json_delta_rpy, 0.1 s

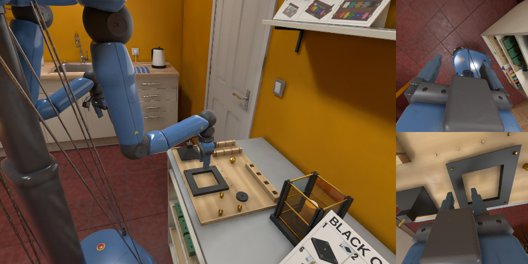R 425 -309 66, 1 -2 -100, -61 -80 1, 43. L 302 239 157, 20 2 -98, 10 -99 0, 94. Base. Camera -267 -737 671, 72 50 -48, 59 -80 6

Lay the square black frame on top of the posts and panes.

{"right": {"position": {"x": -2.0, "y": 3.4, "z": -4.5}, "rotation": {"roll": 0.1, "pitch": 0.1, "yaw": 0.4}}}
